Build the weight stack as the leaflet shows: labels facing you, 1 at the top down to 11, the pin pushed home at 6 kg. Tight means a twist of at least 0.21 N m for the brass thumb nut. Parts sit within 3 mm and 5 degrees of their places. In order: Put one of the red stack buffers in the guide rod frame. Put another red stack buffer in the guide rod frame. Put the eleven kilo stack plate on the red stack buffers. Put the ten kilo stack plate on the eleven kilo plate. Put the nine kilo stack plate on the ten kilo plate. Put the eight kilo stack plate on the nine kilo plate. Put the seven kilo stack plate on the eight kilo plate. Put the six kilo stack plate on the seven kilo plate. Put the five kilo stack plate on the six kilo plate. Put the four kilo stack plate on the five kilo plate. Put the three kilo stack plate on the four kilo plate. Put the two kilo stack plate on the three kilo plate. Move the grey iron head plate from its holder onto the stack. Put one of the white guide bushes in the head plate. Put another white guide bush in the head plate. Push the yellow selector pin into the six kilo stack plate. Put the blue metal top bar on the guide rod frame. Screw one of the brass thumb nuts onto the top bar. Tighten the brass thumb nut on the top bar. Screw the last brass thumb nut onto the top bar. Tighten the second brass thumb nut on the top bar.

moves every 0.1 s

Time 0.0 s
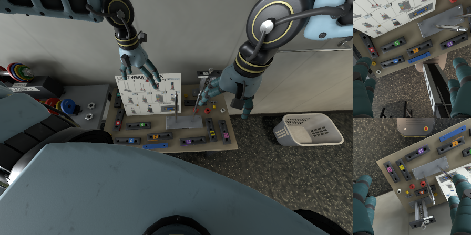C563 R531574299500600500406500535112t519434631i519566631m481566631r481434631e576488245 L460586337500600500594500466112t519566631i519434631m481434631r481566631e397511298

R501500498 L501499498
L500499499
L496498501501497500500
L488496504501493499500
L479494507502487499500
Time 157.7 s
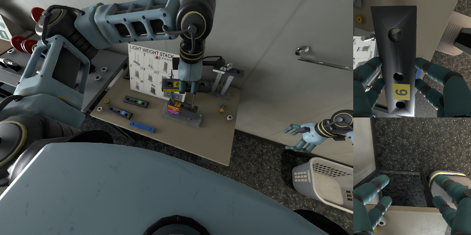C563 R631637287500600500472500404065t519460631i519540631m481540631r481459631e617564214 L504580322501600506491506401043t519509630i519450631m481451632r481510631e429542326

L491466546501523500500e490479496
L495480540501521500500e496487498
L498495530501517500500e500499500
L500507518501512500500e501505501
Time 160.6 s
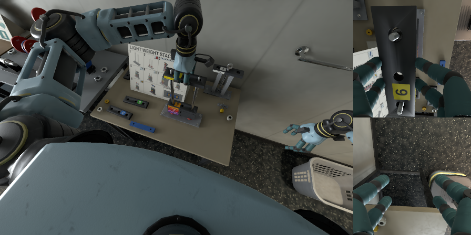C563 R631637287500600500472500404065t519460631i519540631m481540631r481459631e617564214 L502589338502600508465508407043t519509630i519450631m481451632r481510631e425543325

L499507498
L499519498t500475485i501553487m501553487
L499537498
L499549499
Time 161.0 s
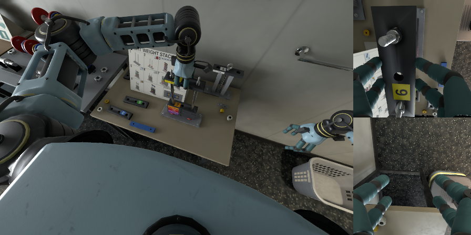C563 R631637287500600500472500404065t519460631i519540631m481540631r481459631e617564214 L502598338502600508465508407043t519509630i519450631m481451632r481510631e425546325

L499558498
L499562498
L499562498
L499563498
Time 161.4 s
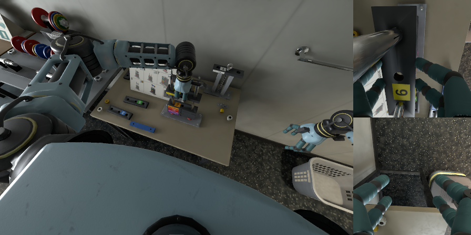C563 R631637287500600500472500404065t519460631i519540631m481540631r481459631e617564214 L502619338502600508465508407043t519510630i519450631m481451632r481510631e426555325

L499561498
L499557498
L499546498
L499533499
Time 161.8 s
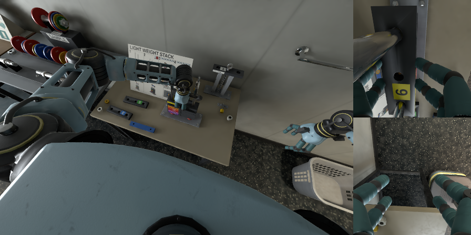C563 R631637287500600500472500404065t519460631i519540631m481540631r481459631e617564213 L502638338502600508465508407043t519510630i519450631m481451632r481510631e427563323

L500521500
L500513500
L500506500
hold
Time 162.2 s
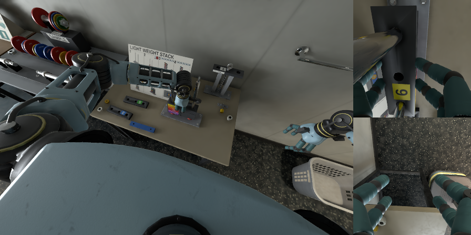C563 R631637287500600500472500404065t519460631i519540631m481540631r481459631e618564214 L503643338502600508465508407043t519509630i519450631m481451632r481510631e429566323

hold
hold
Lt500505499i500495500m500493500r500494496
Lt500514499i500492500m500492500r500508499
L499499500t500515498i500492499m500492499
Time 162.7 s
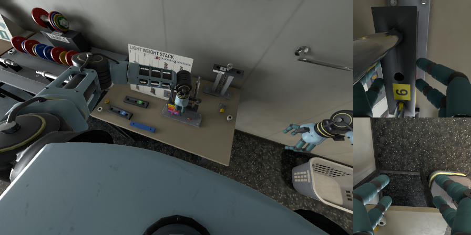C563 R631637288500600500472500404065t519460631i519540631m481540631r481459631e617565214 L503643338502600508465509407054t519517629i519446632m481446632r481513630e429566323

L499499500t500513500i500491499m500491499r500507498
L498503500t500500501i500496500m500496500r500505500
Lt500494502i500499500m500499500r500501501
Lt500492502i500502500m500502500r500499502
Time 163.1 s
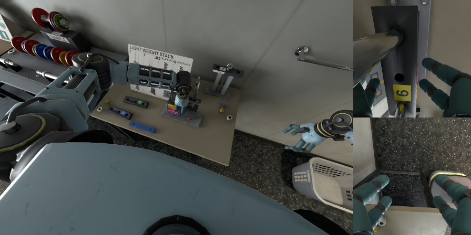C563 R631637288500600500472500404065t519460631i519540631m481540631r481459631e617565214 L503644338502600509465509407063t519520630i519441631m481441631r481519630e429566323

L499500499
L499499499
hold
hold
L498489498
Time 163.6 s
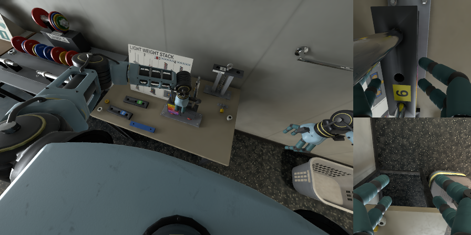C563 R631637288500600500472500404065t519460631i519540631m481540631r481459631e617565214 L503644338502600509465509407058t519517631i519443631m481443631r481517631e429566323

L498478497
L497464495
L497454494499499500500
L496440495499498500500e491472504
